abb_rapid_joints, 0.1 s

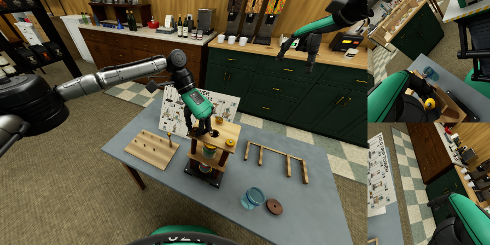R joints 88 64 -57 87 78 -82 -1, 557 -369 1210, 3 -12 -99, 95 32 -1, 95, tips 15 -9 124, 24 102 126, 6 102 126, -10 40 66, -21 39 60. L joints 87 21 -85 84 120 -81 -74, 402 -40 1044, 0 0 -100, 69 72 0, 16, tips 22 -31 124, 24 -61 126, 5 -62 125, -10 -42 56, -22 -42 51. Torso joints 329. Base. Head 0 43. Camera 102 0 1388, 70 0 -72, 0 -100 0
T_ROB_R: MoveAbsJ [87.7,63.6,-57.4,86.8,78.4,-81.6,-0.9], vmax, fine, tool0;
T_ROB_R: g_MoveTo 95.5;
T_ROB_R: Set_thumb [14.7,-8.6,124.1];
T_ROB_R: Set_index [24.1,101.8,125.6];
T_ROB_R: Set_middle [6.4,102.1,125.6];
T_ROB_R: Set_ring [-9.6,39.9,65.7];
T_ROB_R: Set_little [-21.1,39.3,59.9];
T_ROB_L: MoveAbsJ [87.3,21.5,-85.0,83.6,120.2,-81.2,-74.1], vmax, fine, tool0;
T_ROB_L: g_MoveTo 15.8;
T_ROB_L: Set_thumb [22.4,-30.7,124.3];
T_ROB_L: Set_index [24.2,-60.8,125.9];
T_ROB_L: Set_middle [5.2,-62.2,125.4];
T_ROB_L: Set_ring [-10.3,-42.4,55.6];
T_ROB_L: Set_little [-21.9,-42.0,50.6];
Set_torso [329.4];
Set_base [0.0,0.0,0.0];
Set_head [0.1,43.1];

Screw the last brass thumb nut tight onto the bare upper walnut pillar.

T_ROB_R: MoveAbsJ [87.7,63.6,-57.4,86.5,78.4,-81.5,-1.0], vmax, fine, tool0;
T_ROB_R: g_MoveTo 95.6;
T_ROB_R: Set_thumb [14.8,-8.4,124.4];
T_ROB_R: Set_index [24.2,101.5,125.0];
T_ROB_R: Set_middle [6.5,102.2,125.6];
T_ROB_R: Set_ring [-9.7,40.7,64.9];
T_ROB_R: Set_little [-20.9,39.3,60.0];
T_ROB_L: MoveAbsJ [87.3,19.7,-84.7,81.0,120.6,-83.8,-77.5], vmax, fine, tool0;
T_ROB_L: g_MoveTo 1.0;
T_ROB_L: Set_thumb [8.9,-49.0,117.4];
T_ROB_L: Set_index [22.2,-50.9,122.7];
T_ROB_L: Set_middle [5.8,-52.3,121.4];
T_ROB_L: Set_ring [-10.8,-42.8,55.2];
T_ROB_L: Set_little [-21.5,-42.0,50.5];
Set_head [-0.1,43.0];
